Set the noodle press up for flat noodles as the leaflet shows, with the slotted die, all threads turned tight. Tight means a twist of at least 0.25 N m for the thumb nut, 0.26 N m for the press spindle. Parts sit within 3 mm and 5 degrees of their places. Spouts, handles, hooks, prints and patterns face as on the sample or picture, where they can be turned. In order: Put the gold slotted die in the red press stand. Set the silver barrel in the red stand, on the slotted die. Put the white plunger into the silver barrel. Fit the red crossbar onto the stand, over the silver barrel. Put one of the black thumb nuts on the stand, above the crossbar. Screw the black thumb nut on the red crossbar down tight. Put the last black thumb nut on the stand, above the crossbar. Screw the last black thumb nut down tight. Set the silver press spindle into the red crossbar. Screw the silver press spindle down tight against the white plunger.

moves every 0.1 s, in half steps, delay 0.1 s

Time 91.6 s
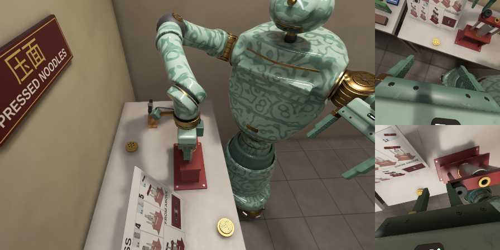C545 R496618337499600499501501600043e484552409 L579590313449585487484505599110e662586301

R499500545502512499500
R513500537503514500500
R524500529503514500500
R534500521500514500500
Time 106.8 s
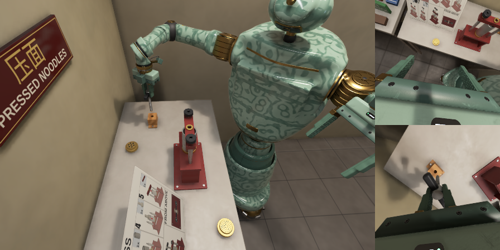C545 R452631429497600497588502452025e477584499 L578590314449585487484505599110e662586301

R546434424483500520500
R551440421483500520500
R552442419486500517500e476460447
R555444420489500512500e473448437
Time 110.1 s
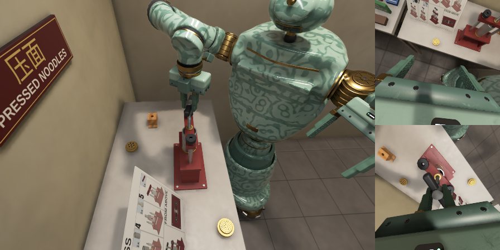C545 R499598365500600500588500453025e474547433 L578590314449585487484505599110e662586301

hold
hold
R500502500500546500500
R500502500500592500500
R500500500500608500500
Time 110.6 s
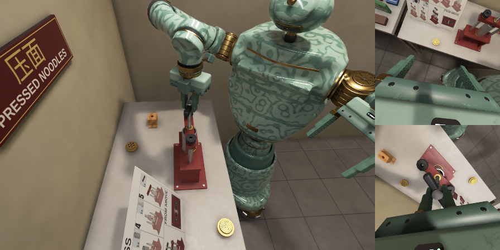C545 R499598365500600500581500441025e475546433 L579590314449585487484505599110e662586301

R500500500500610500500
R500500500500610500500
R500502500500602500540e524468503
R500502500500564500540
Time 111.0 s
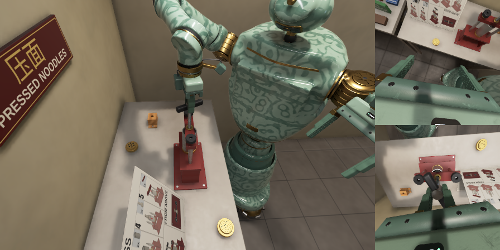C545 R499598365500600499512499401025e481537435 L579590314449585487484505599110e662586301

R500500500500522500540
R500498503501502502520
hold
R500498500
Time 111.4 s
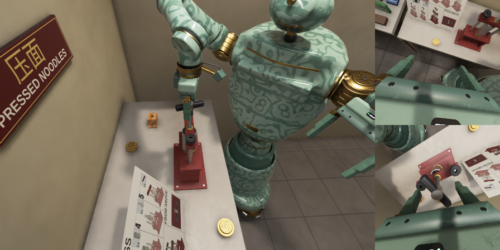C545 R499598365500600499483499401085e482535435 L578590314449585487484505599110e662586301

R506498495500494500500
R532498476499468498500
R558498457498440501500
R562500450498428501500
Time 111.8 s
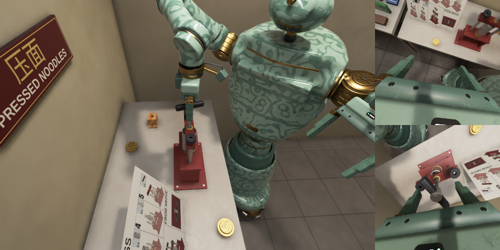C545 R502598363500600499493499400085e483535432 L578590314449585487484506599110e662586301

R552500453500426500500
R529500460499426498500
R510502465499426498500
R492502481500426500500
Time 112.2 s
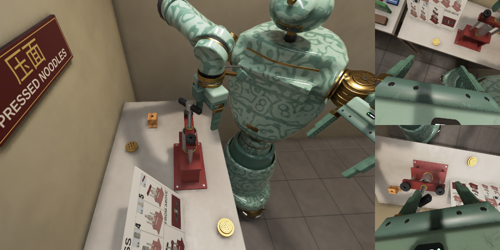C545 R512598353499600499547500412085e485540420 L579590314449585487484506599110e662586301

R478500495500426500500
R467500517500426500500
R461502538500426500500
R465502558500426500500
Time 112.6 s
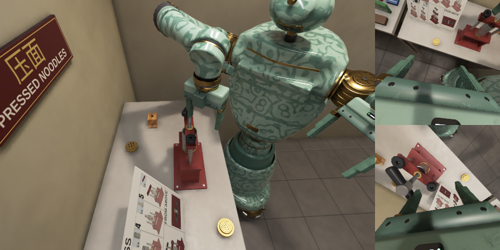C545 R508598351500600499587500450085e480548418 L579590314449585487484505599110e662586301

R474502572500426500500
R487500581500426500500
R501500585500428500500
R516500578502428499500
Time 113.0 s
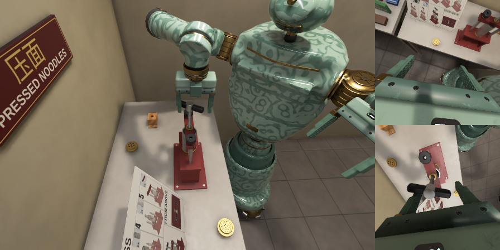C545 R503599366500600498600501505085e471554431 L579590314449585487484505599110e662586301

R527500566503426500500
R534500547503426500500e489522509
R537500529503428500500e492524491
R531502505500428500500
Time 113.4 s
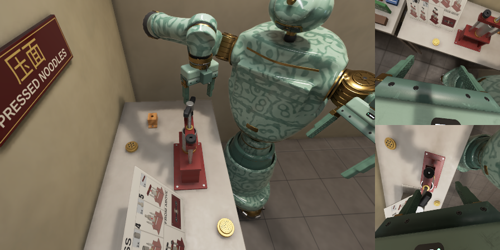C545 R508599380500600499582501557085e467559438 L578590314449585487484505599110e662586301

R520502486500426500500
R501500470500426500500
R482500460500426500500e503524469
R460502458500426500500e503512482
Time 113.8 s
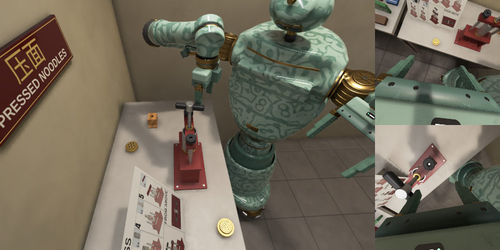C545 R511599378500600499540501592085e467565432 L579590314449585487484505599110e662586301

R442502460500426500500e500506494
R429500468500426500500e496504508
R421500480498426501500e494502518
R419502497497428503500e491508526
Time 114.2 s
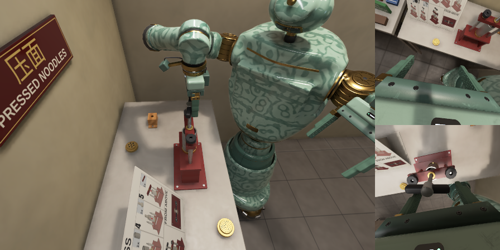C545 R500600369501600500485500599085e467567430 L579590314449585487484505599110e662586301

R424502509498428501500e490506532
R439500520498426501500e491500536
R456498529498426501500e491504536
R480500530498426501500e493504532
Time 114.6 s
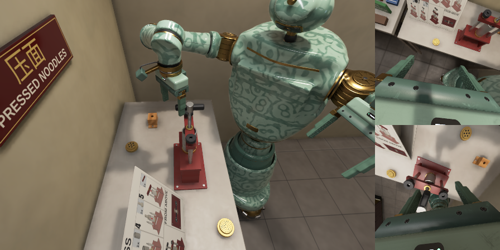C545 R484600371500600500435500576085e465568437 L579590314449585487484505599110e662586301

R502500524498426501500e498492523
R523500512500426500500e500498506
R540500498500426500500e502498487
R549500477500424500500e507498462
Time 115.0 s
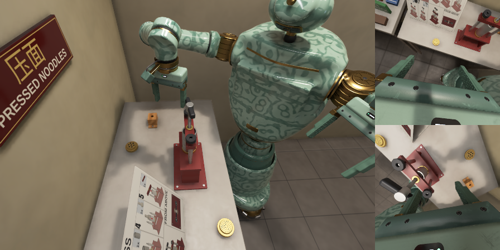C545 R483600375500600499405500530085e464568442 L578590314449585487484505599110e662586301

R553500461500426500500e513498442
R552500443500426500500e519502426
R544500434500426500500e523502425
R535500452500426500500e519504445
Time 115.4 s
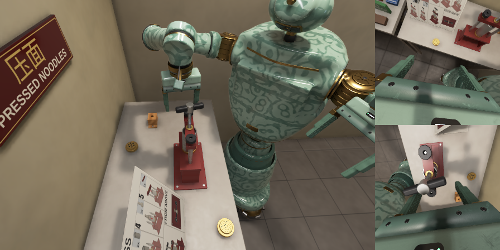C545 R493600367499600500403499474085e467568431 L578590314449585487484506599110e662586301

R526498478499426498500
R513498512499426498500
R501500533499432498500
R498500528498452501500
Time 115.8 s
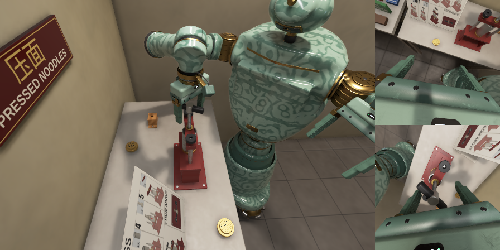C545 R499600362500600500433500426085e469570423 L579590314449585487484505599110e662586300

R500500513500474500460
R501498502500490500460
R500500500500498500460
R500500503500502500473
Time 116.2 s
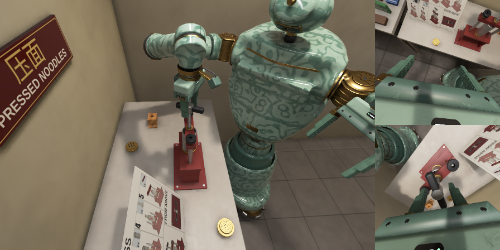C545 R499601365500600499453499412045e468573425 L579590314449585487484505599110e662586300

hold
hold
hold
R500498500500500500492
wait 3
R498498501500544500500
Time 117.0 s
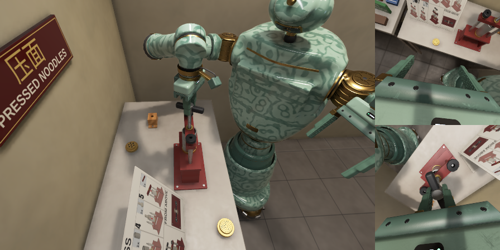C545 R499601365500600499452499412025e468573425 L579590314449585487484505599110e662586300

R500498500500588500500
R500498500501606502500
R498498501503606500500
R498498501503606500500
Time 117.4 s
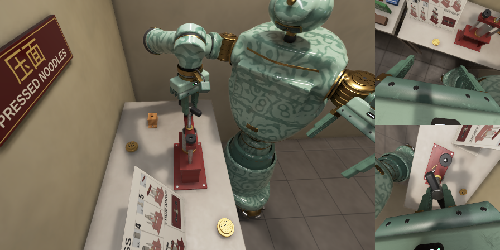C545 R499601365500600499415499448025e468567427 L578590314449585487484506599110e662586300

R498498501502606499500
R500498500500606500500
R500498500502606499500
R500498500502606499500
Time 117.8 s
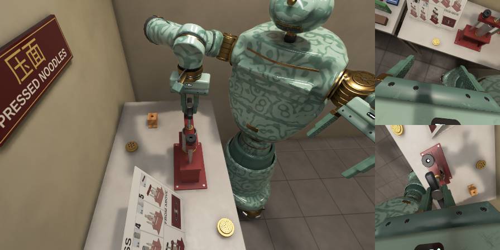C545 R499601365500600499403500525025e470559430 L579590314449585487484505599110e662586300

R500498500502604499500
R500498500502604499500
R500498500502606499500
R500498500502606499500
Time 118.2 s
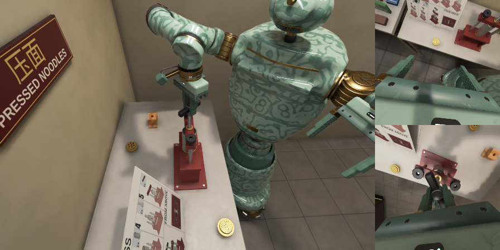C545 R499601365500600499450501586025e473550433 L579590314449585487484505599110e662586300

R500498500500606500500
R501498502501608502500
R501498502501606502500e529456504
R500498500500476500500
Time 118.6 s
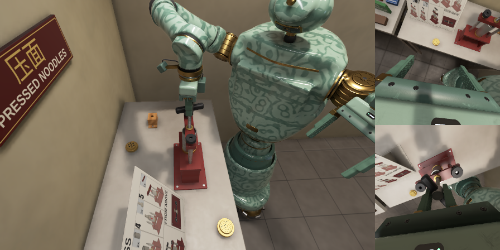C545 R499601365499600499521501598030e477543434 L578590314449585487484505599110e662586300

hold
hold
hold
hold
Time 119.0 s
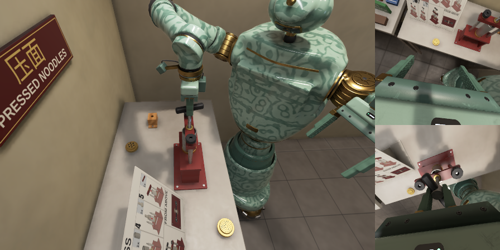C545 R499601365500600499506501600025e476545434 L578590314449585487484505599110e662586300

R498500501500508500512
hold
hold
hold
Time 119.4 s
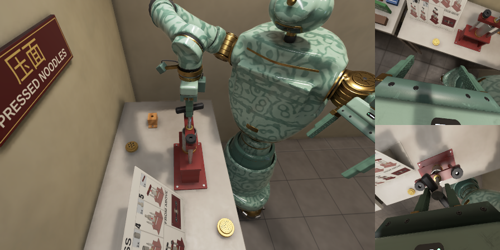C545 R499601365500600499509501600037e476545434 L579590314449585487484505599110e662586300

hold
hold
hold
R500480500
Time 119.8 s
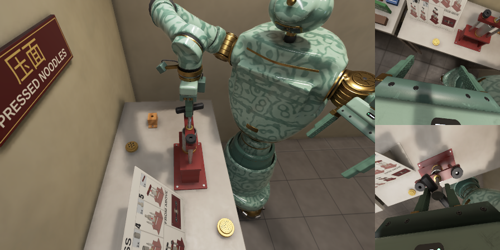C545 R499601365500600499510501599037e476544434 L579590314449585487484505599110e662586300

R501458502
R500448506497504503500
R494450515494508502500
R486462530490516503500
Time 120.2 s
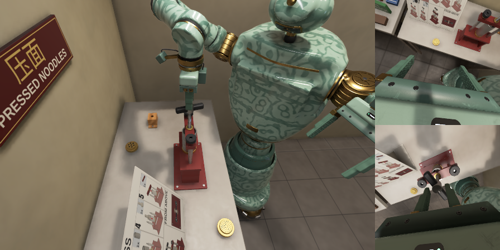C545 R499592366499600498512502599037e478541435 L579590314449585487484505599110e662586300

R482476544484522506500
R479486552481526505500
R478492555481526505500
R479494552483524504500
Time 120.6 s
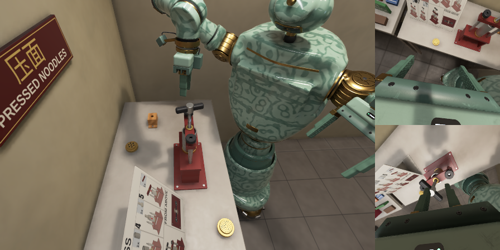C545 R495587375494599486528515595037e476540449 L579590314449585487484505599110e662586300

R479496546484522503500
R482496541488518502500e490526556
R487498534493510501500
R493498519
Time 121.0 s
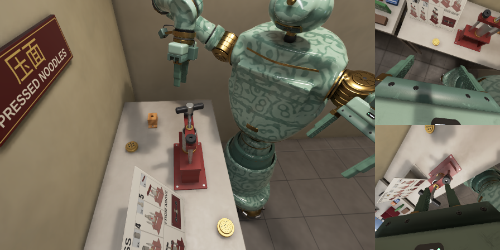C545 R490587385489597476541526587037e474544465 L579590314449585487484505599110e662586300

R498500507500502500500
hold
hold
hold
R500498500
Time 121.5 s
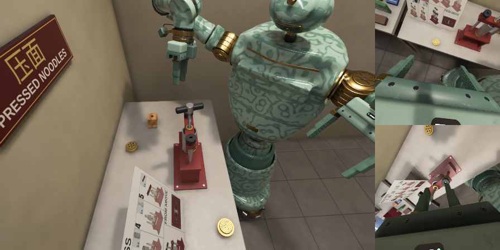C545 R490587387489596476543527586037e474546468 L579590314449585487484505599110e662586301

hold
hold
hold
hold
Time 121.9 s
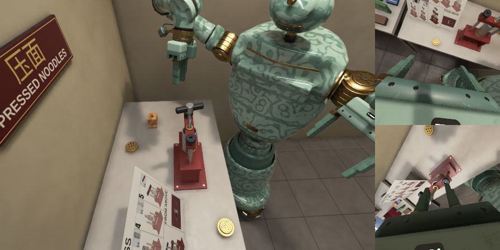C545 R490587387489596476543527586037e474546468 L579590314449585487484505599110e662586301

hold
hold
hold
hold
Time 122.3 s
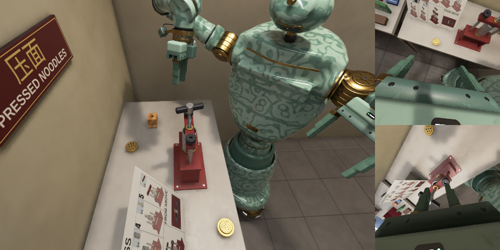C545 R490587387489596476543527587037e474546468 L579590314449585487484505599110e662586301

hold
hold
hold
hold
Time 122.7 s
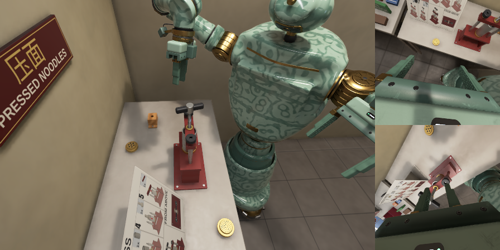C545 R490587387489596476543527587037e474546468 L579590314449585487484505599110e662586301

done
